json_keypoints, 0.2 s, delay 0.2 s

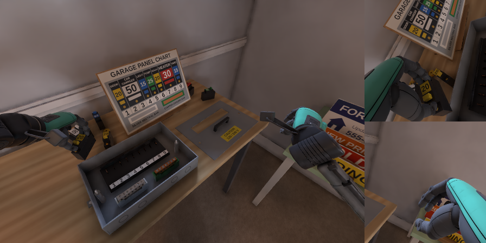R 470 -361 183, 53 -17 -83, 56 -66 50, 20, tips 15 29 124, 24 64 125, 6 65 126, -10 40 66, -21 39 60. L 466 289 161, 16 3 -99, -97 19 -15, 38, tips 15 -21 124, 23 -74 125, 6 -74 125, -10 -43 56, -22 -42 51. Base. Camera 129 -5 534, 73 -5 -68, -6 -100 1
{"right": {"points": [406.2, -340.2, 282.7, 458.5, -347.6, 173.1, 481.3, -374.2, 193.1], "thumb": [14.7, 29.1, 124.3], "index": [23.6, 64.1, 125.1], "middle": [6.0, 64.6, 125.7], "ring": [-9.6, 40.3, 65.8], "little": [-21.4, 39.5, 59.5]}, "left": {"points": [446.8, 285.6, 279.4, 438.0, 294.8, 156.6, 494.4, 283.7, 165.5], "thumb": [15.3, -20.6, 124.0], "index": [23.2, -73.7, 125.4], "middle": [6.1, -73.9, 124.6], "ring": [-10.0, -43.0, 55.8], "little": [-21.9, -42.3, 50.8]}, "base": [0.0, 0.0, 0.000]}

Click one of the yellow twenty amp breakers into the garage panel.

{"right": {"points": [406.6, -340.0, 282.6, 458.9, -347.5, 173.1, 481.6, -373.8, 193.0], "thumb": [14.6, 28.9, 124.3], "index": [23.9, 64.0, 125.1], "ring": [-9.6, 40.4, 65.7], "little": [-20.8, 39.5, 58.9]}, "left": {"points": [422.6, 245.8, 270.1, 415.1, 237.6, 148.6, 454.7, 255.5, 152.8], "thumb": [17.2, -47.4, 116.0], "index": [22.4, -58.5, 121.3], "middle": [6.1, -61.0, 120.7], "ring": [-10.1, -43.3, 55.7], "little": [-21.6, -42.2, 50.7]}, "base": [0.1, 0.1, 0.000]}
